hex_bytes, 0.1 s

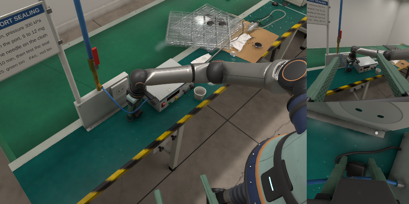R -79 867 646, -13 99 10, 60 0 80, 45. L 56 465 159, -21 7 98, 94 -26 22, 80. Camera 901, 0 78 62, 100 -1 0

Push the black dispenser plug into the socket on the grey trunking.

83180D7EF7EB8147F98F2800800800800800800000
